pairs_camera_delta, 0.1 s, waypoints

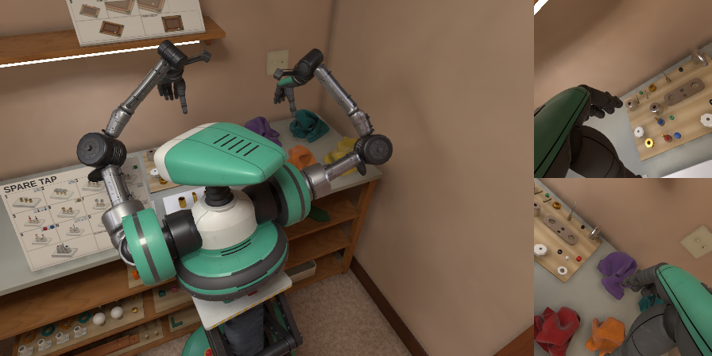R 66 -254 1108, 0 76 65, -49 -57 66, 96, tips 15 -12 123, 21 106 124, 4 106 125, -13 107 122, -28 104 102. L -297 -255 1047, 0 76 66, 49 57 -66, 96, tips 15 12 123, 21 -106 124, 4 -106 125, -13 -107 122, -28 -104 102. Base. Camera 920, 0 -75 -66

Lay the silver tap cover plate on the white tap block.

R: position x=-3 y=+0 z=-3 rotation rx=+0.0 ry=+0.1 rz=+0.0 | L: position x=-3 y=+1 z=-3 rotation rx=+0.0 ry=+0.1 rz=-0.1 | base forward=+0 left=-9 turn_left=-0.3
